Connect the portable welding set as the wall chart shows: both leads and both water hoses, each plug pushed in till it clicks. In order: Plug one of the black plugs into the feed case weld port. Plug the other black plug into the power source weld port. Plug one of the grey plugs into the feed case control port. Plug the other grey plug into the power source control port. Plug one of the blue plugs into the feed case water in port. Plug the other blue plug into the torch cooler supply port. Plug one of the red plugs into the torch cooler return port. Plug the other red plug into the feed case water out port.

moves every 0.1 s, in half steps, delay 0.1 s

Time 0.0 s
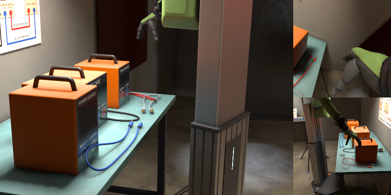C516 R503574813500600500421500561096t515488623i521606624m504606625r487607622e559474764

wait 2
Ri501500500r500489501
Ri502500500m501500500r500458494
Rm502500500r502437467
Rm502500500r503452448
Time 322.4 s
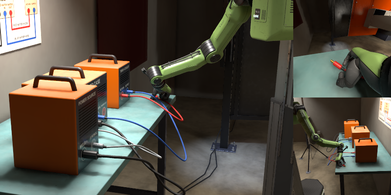C516 R517649773472588538578498562014t517526606i517567608m506543574r490540566e577579736

Rt500504500i501495499
Ri501494500
Rt500502500
Rt500502500i501495500
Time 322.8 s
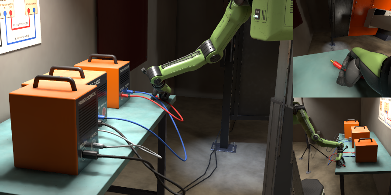C516 R517649773472588538578499562006t518531606i518561608m506543574r490540566e577579736

Rt500503500i501495499
Rt499504500i500495500
Rt499500500i500499499
Rt500505498i501495497m500500499r500500499
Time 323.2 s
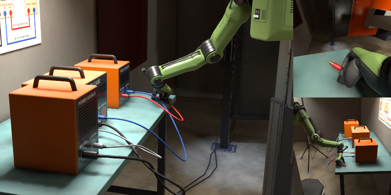C516 R517649773472588538579498562001t518533606i519556608m506543574r490540566e577579736

Rt501510495i502490494m500500497r500500497
Rt501509496i502491495
Rt500505498i501495497m500500497r500500497
Ri500495498m500500497r500500497
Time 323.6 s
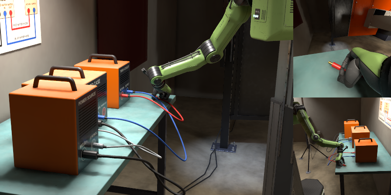C516 R517649773472588538579498562000t519535606i520554607m506543572r490540563e577579736

Rm500500497
Rt500505498i501494497m500500497r500500497
hold
R499490497501500498500t500506498m500500497r500501497
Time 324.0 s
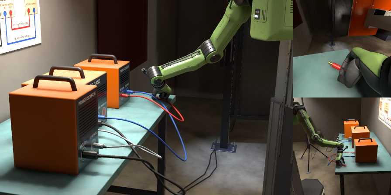C516 R517649773472588538579498562000t518535606i519554608m507543568r490540560e577579736

R496474494503496495500
R496458487502492492500m500500497r500501498
R496448476502488492500
R496444467502484496500
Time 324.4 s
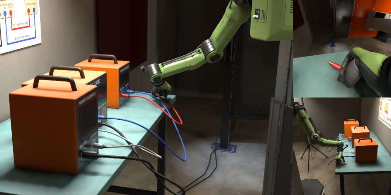C516 R516643771474589538576494565000t518535606i519555608m507543564r490542557e578578738

R496450458500480500500t500507496i501492496m500501499r500502499
R500458451498478504500t500509496i501491495
R505462446496476507500t500510495i501490494m500501499
R506470452496478507500t500511494i502489493
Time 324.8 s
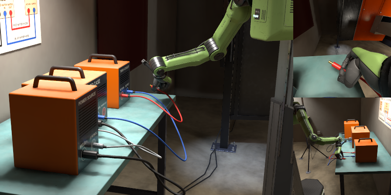C516 R516634763470589534567495574000t518535606i519554608m507544563r490543556e582577741

R506478461496484507500t501512493i501488492
R504488475497490505500t501511494i498490494
R502496487t501507497i499493496
Rt501506498i501494497
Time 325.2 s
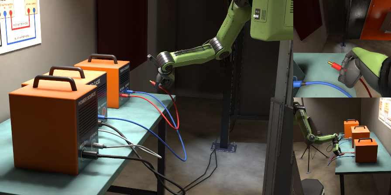C516 R517629754461588528558500582000t517535606i519554608m507545563r490544555e588576744

hold
hold
Ri501493496
hold
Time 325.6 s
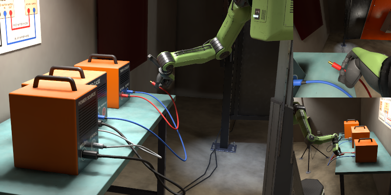C516 R517629754461588527557500582000t517535607i519554609m507545563r490544555e588576744

hold
hold
hold
B500500506
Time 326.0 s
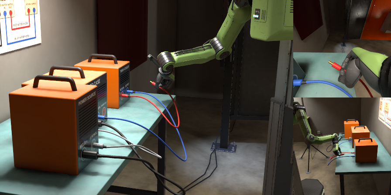C516 R517629754461588527557500582000t517535607i519554609m507545563r490544555e588576744

B500500518
B500500533
R497500496 B500500546
B500500558
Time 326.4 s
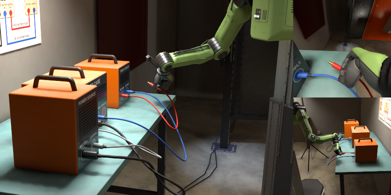C516 R512629748460588525553500585000t517535607i519554609m507545563r490544555e584576742

B500500567
R499498497 B500500573
B500500576
R500500497500500500500 B500500577
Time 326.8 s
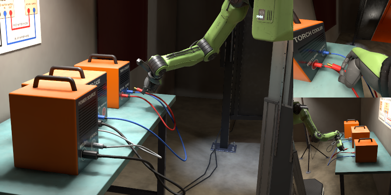C516 R497629723456588517537500593000t516535607i519554609m507545563r490544555e569576731

R501500499 B500500574
B500500569
B500500562
B500500552
